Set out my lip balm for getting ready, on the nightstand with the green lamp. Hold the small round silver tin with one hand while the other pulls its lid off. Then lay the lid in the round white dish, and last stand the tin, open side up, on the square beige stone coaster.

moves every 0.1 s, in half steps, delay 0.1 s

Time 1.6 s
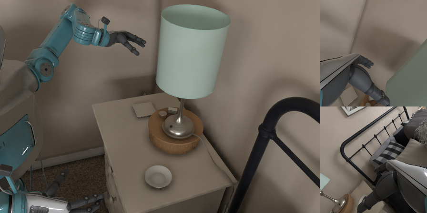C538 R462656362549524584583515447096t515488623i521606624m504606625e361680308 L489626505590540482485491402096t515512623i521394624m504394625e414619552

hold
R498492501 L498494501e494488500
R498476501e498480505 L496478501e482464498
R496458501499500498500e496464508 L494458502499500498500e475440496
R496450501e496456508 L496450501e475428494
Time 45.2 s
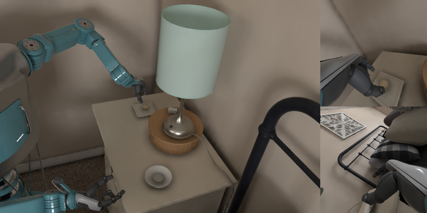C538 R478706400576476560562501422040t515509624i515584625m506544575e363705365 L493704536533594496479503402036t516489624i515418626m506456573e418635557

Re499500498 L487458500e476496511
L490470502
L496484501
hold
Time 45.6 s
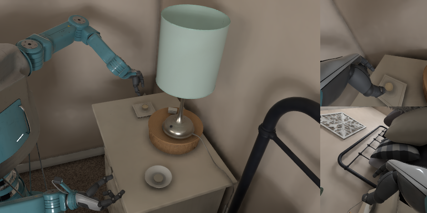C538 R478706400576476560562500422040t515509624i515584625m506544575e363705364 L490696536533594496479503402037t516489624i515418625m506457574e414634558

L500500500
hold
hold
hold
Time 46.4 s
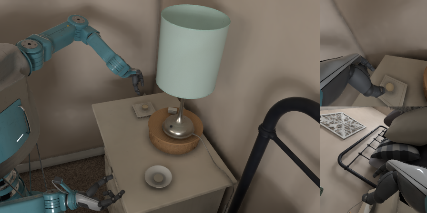C538 R478706400576476560562501422040t515509624i515584625m506544575e363705365 L490696536533594496479503402037t516489624i515418625m506457574e414634558

done
